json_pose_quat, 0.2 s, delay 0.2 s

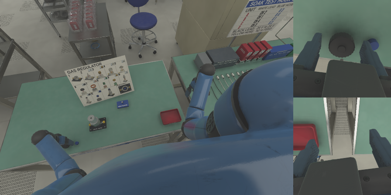R 385 -496 177, 0 0 -100, 0 -100 0, 94. L 423 417 31, 0 0 -100, -17 -99 0, 71. Base. Camera 91 -25 916, 45 -19 -87, -39 -92 0
{"right": {"position": [0.385, -0.496, 0.177], "rotation": [0.000, 1.000, 0.000, 0.000], "gripper": 0.094}, "left": {"position": [0.423, 0.417, 0.031], "rotation": [0.000, 0.996, -0.087, -0.002], "gripper": 0.071}, "base": [0.000, 0.000, 0.000]}

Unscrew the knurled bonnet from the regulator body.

{"left": {"position": [0.424, 0.416, 0.050], "rotation": [0.000, 0.993, -0.119, -0.002]}}
